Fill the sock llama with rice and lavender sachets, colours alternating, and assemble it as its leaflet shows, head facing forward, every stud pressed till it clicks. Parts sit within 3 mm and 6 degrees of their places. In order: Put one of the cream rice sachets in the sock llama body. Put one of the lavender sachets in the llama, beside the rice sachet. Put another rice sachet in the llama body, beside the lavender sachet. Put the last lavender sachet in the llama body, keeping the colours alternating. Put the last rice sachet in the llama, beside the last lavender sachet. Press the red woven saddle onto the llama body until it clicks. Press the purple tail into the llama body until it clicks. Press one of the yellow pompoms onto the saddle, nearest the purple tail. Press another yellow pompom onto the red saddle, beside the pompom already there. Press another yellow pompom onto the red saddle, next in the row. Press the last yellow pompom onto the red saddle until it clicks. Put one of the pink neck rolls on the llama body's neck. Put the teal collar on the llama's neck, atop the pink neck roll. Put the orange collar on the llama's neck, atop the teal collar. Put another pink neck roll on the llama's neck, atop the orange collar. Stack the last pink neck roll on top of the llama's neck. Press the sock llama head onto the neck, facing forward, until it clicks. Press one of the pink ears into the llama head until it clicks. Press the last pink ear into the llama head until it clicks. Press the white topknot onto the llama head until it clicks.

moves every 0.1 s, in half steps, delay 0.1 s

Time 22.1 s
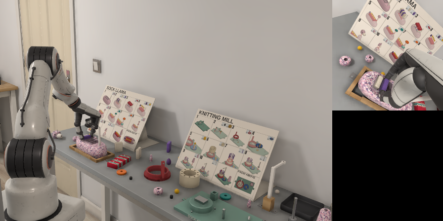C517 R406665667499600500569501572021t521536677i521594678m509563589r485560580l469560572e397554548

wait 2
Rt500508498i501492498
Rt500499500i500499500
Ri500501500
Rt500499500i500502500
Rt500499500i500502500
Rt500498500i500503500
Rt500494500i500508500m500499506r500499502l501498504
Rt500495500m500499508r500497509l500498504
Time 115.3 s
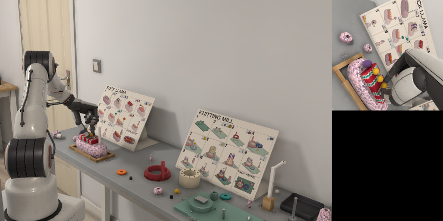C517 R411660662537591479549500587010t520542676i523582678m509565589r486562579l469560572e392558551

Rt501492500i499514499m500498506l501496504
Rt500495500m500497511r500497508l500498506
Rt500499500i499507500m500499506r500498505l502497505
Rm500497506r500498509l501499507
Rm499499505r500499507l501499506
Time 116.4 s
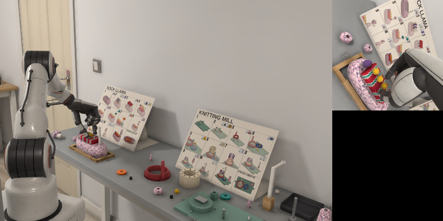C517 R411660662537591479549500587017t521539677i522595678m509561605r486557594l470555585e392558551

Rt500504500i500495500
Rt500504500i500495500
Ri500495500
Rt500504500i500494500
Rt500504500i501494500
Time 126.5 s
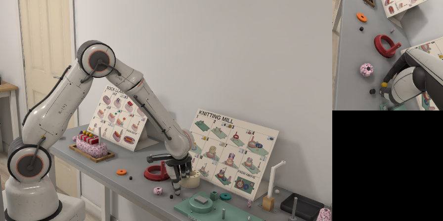C517 R519682564517598502486500599005t521546676i523582678m509562603r486557592l470556583e452544504

R498466501500506500500t500507499m500500495r500500496l501501496
R497438502500510500500
R488414507500516500500t501506499i501493498m500500496r500501496l500501497
R476406519500518500500
R456416537498512501500m500501497r500501497l500501498
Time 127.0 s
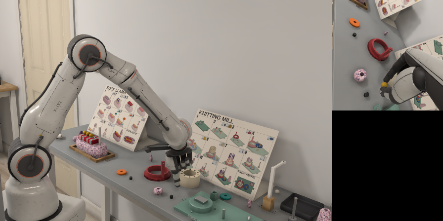C517 R518667566517598501496499600004t521547677i523582678m509562597r486558586l470557577e439536500

R438438554497506502500
R428462564
R422476569500500503500
R420482570
R420482570502500503500
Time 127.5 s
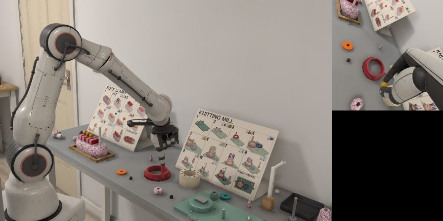C517 R500654582516599499501501600004t521547677i523582678m509563595r486558584l469558576e425531500

R421482568502500503500
R421480568
R422478569502498503500
R422476569
R424476568500502503500
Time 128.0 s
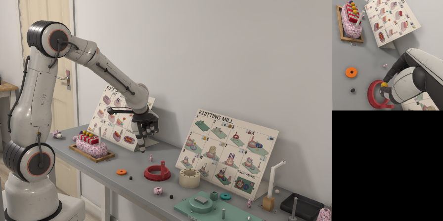C517 R478649601514599499501500600004t521547677i523582678m509563595r486558584l469558576e418530502

R420474570501504502500
R422474566503506500500
R421470568502508499500
R420468570502510499500
R420468570502510499500
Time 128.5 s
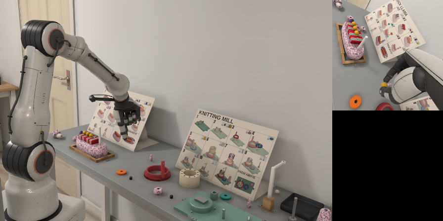C517 R457642621514599498506501600004t521547677i523582678m509563595r486558584l469558576e413531506

R424468568502510499500
R424466568502510499500
R422466566502508499500
R422470566502510499500
R422480569503512498500
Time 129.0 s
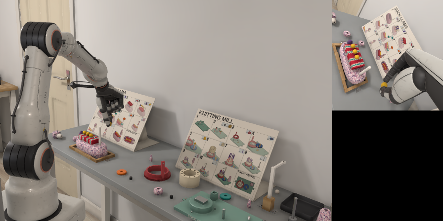C517 R435634640515599497515501599004t521547677i523582678m509563595r486558584l469558576e409533515

R427502565502514496500
R433534558502514499500
R447566546502514499500
R470588526502514499500
R487592510503512500500
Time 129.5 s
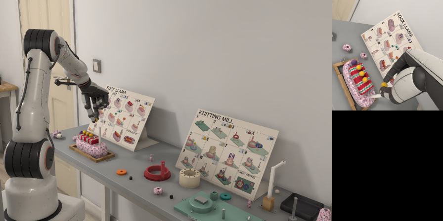C517 R418642656517598494529501596004t521547677i523582678m509563595r486558584l469558576e403541532

R497578500503508500500t502506499i500494499r500501499
R502552496503506500500
R502524496
hold
R502498496
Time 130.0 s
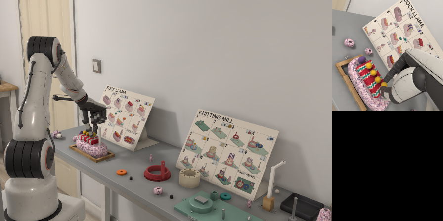C517 R416657657516599494535500594004t523547677i522582679m509563594r486559583l469558576e403545537

hold
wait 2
R503498498
R505498496
hold
hold
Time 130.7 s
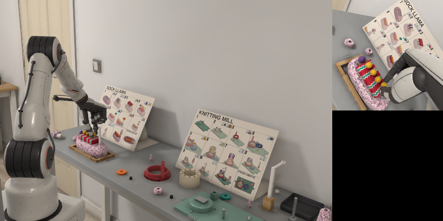C517 R417657657516599494535500594004t523547677i522582679m509563594r486559583l469558576e403544537

R502498496t500506498i501494498
R505500496
R503504498
R502508496
R500506497
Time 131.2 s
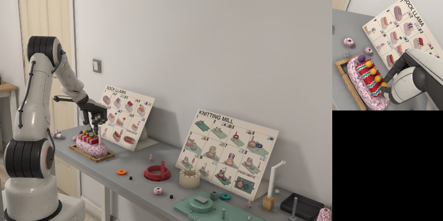C517 R417659657516599494535500594004t522547677i522582679m509563594r486559583l469558576e403545537

R500504497
hold
hold
hold
R503504498t500512497i501489496r499500501
R503510498t501519495i503482494m500500499r499501500
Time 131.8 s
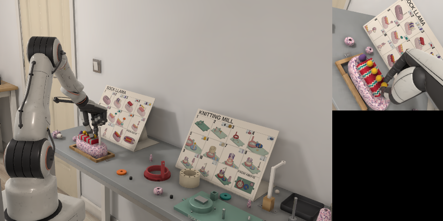C517 R417659657516599494535500594004t522547677i522582679m509563594r486559583l469558576e403545538

R503514498t502523493i504479492m500500497r499501498l500501498
R502516496m500501496r500501497
R503520495r500501497l500501497
R503520495m500501498r500501498
Ri503479492m500500498
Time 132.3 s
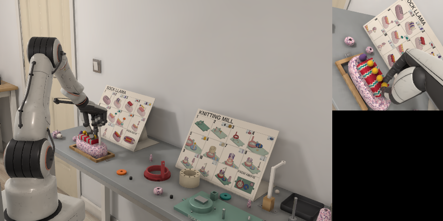C517 R417660657516599495535499594004t521547677i523580678m509564591r486560581l469559573e403545538

hold
R503510495497500500500
R502502496
R502494496
R502488496
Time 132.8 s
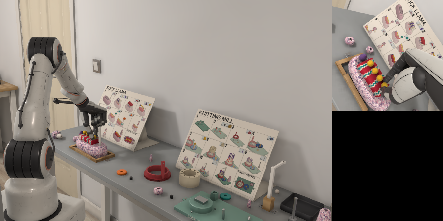C517 R417660657516598494535500594004t521547677i523580678m509564589r486560580l469559573e403545538

R500486497
hold
hold
hold
R503502498t502517495i503484494r500501499
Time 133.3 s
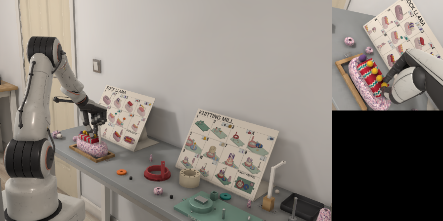C517 R417659657516598494535500594004t521547677i523580678m509564589r486560580l469559573e403545537

R503506498t501506498i501494498r500500499
R500504497t500499500i500501500r500499500
Rt500499500r500500501
Rt500499500i499502500
Rt500498500i499502500
Rt500495500i499507500m500499502r500499502l500499502
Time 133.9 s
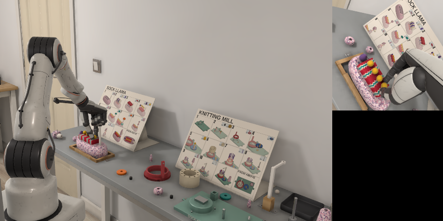C517 R417660657516598494535500594008t521544677i522583678m509564589r486560581l469559573e403545538

Rt501490500i499513500m500500503l500500504
Rt501493500m500498510r500497509l500499505
Rt501497500m500499506r500498508l502496506
Rm500499510l502496505
R502496499m499500507r500500503l501498504
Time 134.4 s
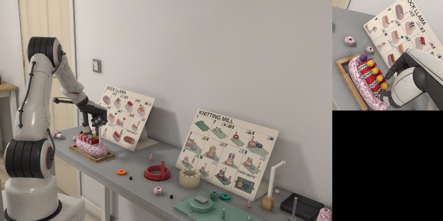C517 R417660657516598494535500594021t521536677i521596679m509562598r486557590l470555580e403545538

R498478501501502502500t500495500i500505500m499500507r500500503
R491462507502506503500t500489500i500511500r500500503l501500502
R468468533505516506500t500488500i500512500l501500502
R443488560506526511500l500500502
R430502573504530512500r500500501
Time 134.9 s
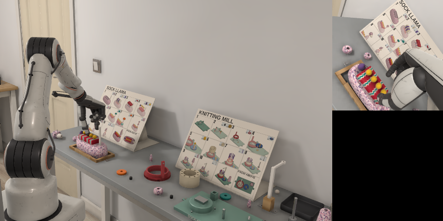C517 R410655664510599495546499589039t521525677i522609679m508562605r486557593l470555584e400548542

R428502577507530512500
R434502578510524513500
R438504580511516514500
R442514584515512516500
R446526581515510516500
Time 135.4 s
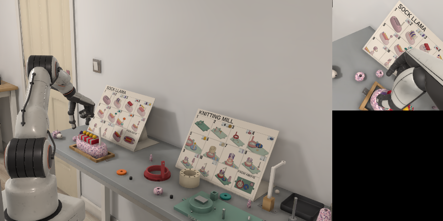C517 R391657687496600502563501577040t521524677i522609679m508562605r486557594l469555584e392568558

R460552562514510514500
R472574545514512512500
R487574523511510507500
R497554505508506504500
R503526498
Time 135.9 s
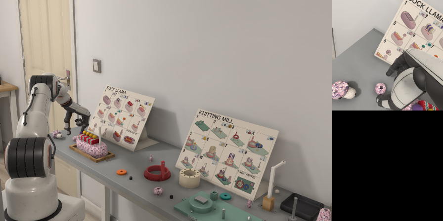C517 R383672699489599510570501572040t521524677i522609679m508562605r486557594l469555584e390583566

hold
hold
hold
R502512496501502502500t500505500i500496500
R502526496t500507500i500494500
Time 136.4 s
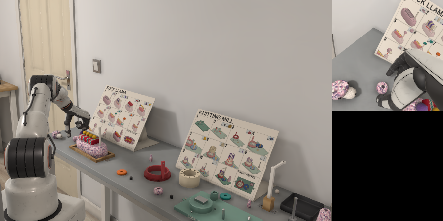C517 R384675699488599512570500571039t521525677i522609679m508562605r486557594l469555584e390584566

R502530496t500507500i500494500
R502522496t500506500i500493500
R502510496t500505500i500493500
Rt500505499i500493499
Rt500505499i499493499
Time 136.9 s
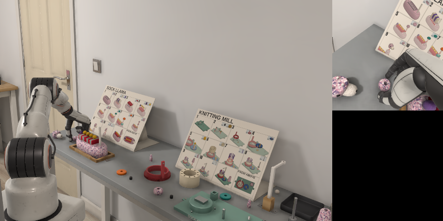C517 R384681698488598512571500571024t521535677i522599679m508562605r486557594l469555584e389586567

Rt500505500i499494500
Rt500503500
Rt500499500i500495500
Rt500502499r500500499
Rt501506499i501493498m500500497r500500497l501501497
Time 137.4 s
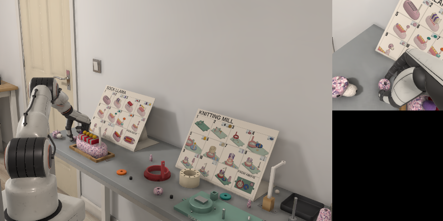C517 R384681698488598512571500571019t521537677i522593679m509562605r486557594l469555584e389586567

Rt501511498i501492497m500500495r500500496l501501496
Rr500500496l502501496
R500494497t501511498i501491498m500500495r500500496l501501496
R500470497i501490498m500500496r500500496
R502444496m500500496r500500496l500501497
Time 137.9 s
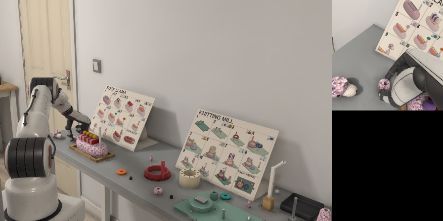C517 R384679698488598512571500571017t522539676i522593678m509562598r486557588l470557578e390584566

R512420486t500510498m500500496r500501496l500501497
R523412471501502502500m500500496r500501496l500501497
R540420453502504503500m500500496r499501496l500501497
R555436437502506503500m500500496r499501496l500501497
R563446428502508503500
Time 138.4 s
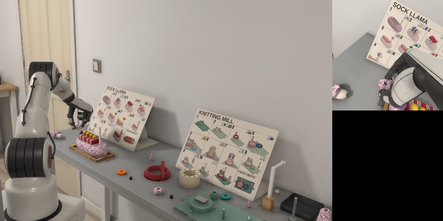C517 R392659689486598515573499569017t521539677i522593678m509562592r486558582l469558574e394564556

R563450428502508503500t501510498m500502498r500502498l500501499
R564450426502508503500
R564452426500508503500
R563452425497508500500
R560454425495510497500
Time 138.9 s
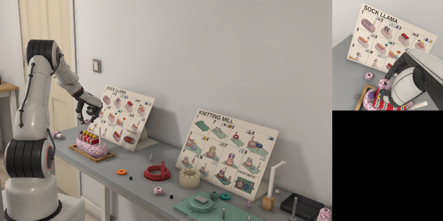C517 R409645670486597520578499563018t522539677i522593678m509564589r486560580l469559572e401545538

R559454426492510496500
R561456426492510496500
R561462426493510495500
R557476430493510495500
R535506454495508497500
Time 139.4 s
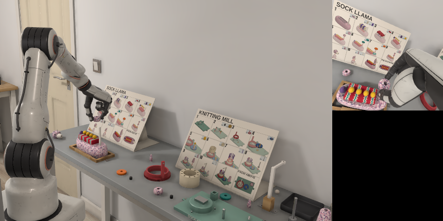C517 R425635650491598517583498556018t522539677i522593678m509564589r486560580l469559572e405535521

R517532479496506498500
R505528493
R500508497
hold
R500498497
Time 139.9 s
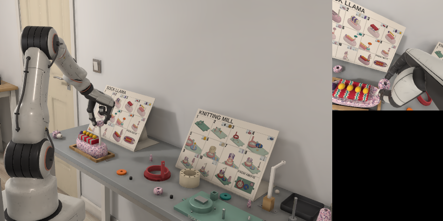C517 R427640648492598515585499553018t522539677i522593678m509564589r486560580l469559572e405536522

hold
R502500496
R501502494
R501506494
R499510496
R500516497
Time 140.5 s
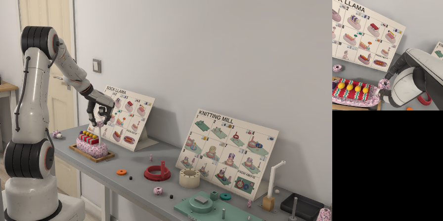C517 R427641647492598515585499553018t522539677i522593678m509564589r486560580l469559572e405536522

R500522497
R502530496
R502538496
R500544497
R500546497
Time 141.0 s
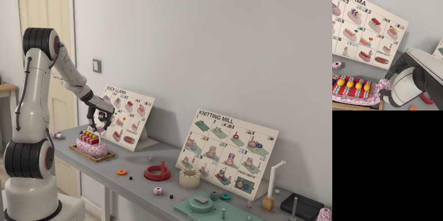C517 R427650647492599515585499553018t522539677i522593678m509564589r486560580l469559572e405538526

R500548497
R500546497
R500540497
R500534497
R502522496
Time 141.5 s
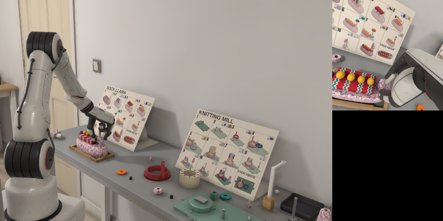C517 R427663647492599515585499553018t522539677i522593678m509564589r486560580l469559572e405541532

R502512496
R500504497
hold
R500500497
hold
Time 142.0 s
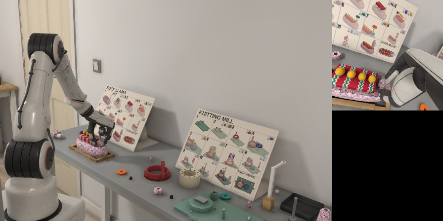C517 R427666647492598515585499553018t522539677i522593678m509564589r486560580l469559572e405542533

Rt501508498i501493498r500501499
Rt500503500i500497500
Rt500499500i500501500r500499500
Rt500498500i500501500r500499500
Rt500498500i500501500
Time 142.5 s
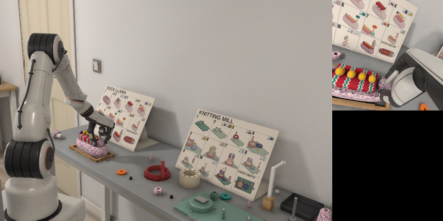C517 R427666647492598515585499553020t521538677i521595678m509564590r486560580l469559573e405542533

Rt500497500i500502500
Rt500494500i500506500m500499502r500500502l500499502
Rt500495500i500506500m500501505r500499502l500500504
Rt500497500m500498510r500498508l500499505
Ri500501500m500498511l502496506
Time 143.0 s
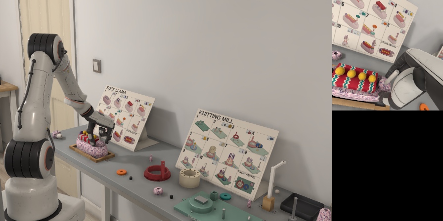C517 R427666647492599515585499553029t521532677i521601678m509563595r486558583l469559576e405542533

Rm500497507l501497507
Rm500499504r500500503
Rm500501503r500500503
Rm500501503l501500502
Rr499500503
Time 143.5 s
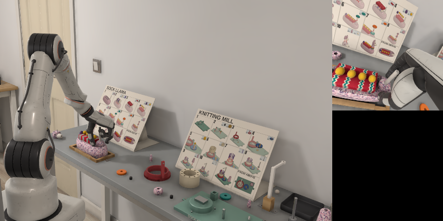C517 R427666647492599515585499553029t521531677i522601678m509561604r486557591l470556584e405542533

Rr499500503
hold
hold
Rr500500501
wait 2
R501470494
R504440492501500502500
R505412491
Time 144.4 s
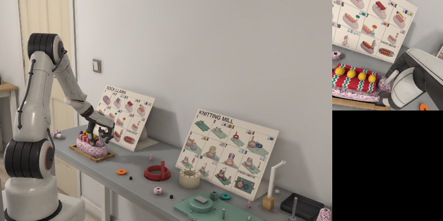C517 R427662647492598516585499553028t521532677i522601678m509561605r486557594l470556584e405540530

R505408491
R498420501
R493444508497500500500
R495470507
hold
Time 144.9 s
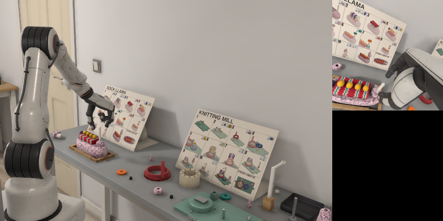C517 R426642647492598515585499553028t521532677i522601678m509561605r486557594l470556584e405536522

R502498499
hold
hold
Rt500495501i499507501
Rt500481502i499521502
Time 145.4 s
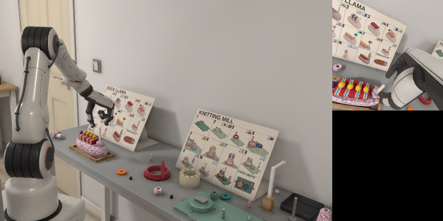C517 R426642647492599515585499553030t521531677i521603679m509561605r486557594l470556584e405536523

Rt500466502i500532501
Rt501463499i501538497
Rt500471496i501526496
hold
hold
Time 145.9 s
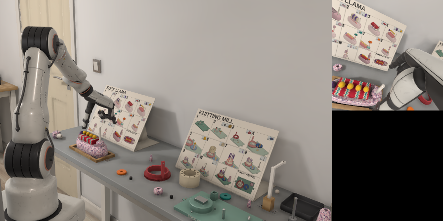C517 R426642647492599515585499553097t521486676i522647677m509561605r486557594l470556584e405536523

hold
hold
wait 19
R526502485497508500500t500503501i500491502
R552508472494518499500t500509502i500485502
R574514462490524500500t500511501i500484501
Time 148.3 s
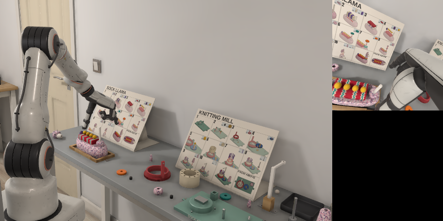C517 R432643644493599513588500548091t521487676i522639678m509561605r486557594l470556584e406536523

R589518455487530500500t500511501i500489500
R595518453489532499500t500510500i500489500
R595516453488532497500t500511500i500488500
R597518452486532498500t500510500i500489500
R596520450486532498500t500510499i500489497
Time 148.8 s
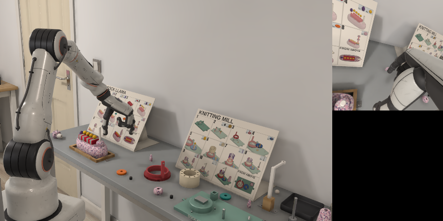C517 R457649632495600504598505520063t521506677i522619678m509561605r486557594l470556584e412538527

R595518453486532496500t500510499i500489489
R595518453486532496500t500510500i500489486
R596518450486534496500t500510498i500496491
R597518449488534497500t500511490i501497492
R594518449486532498500t501511483
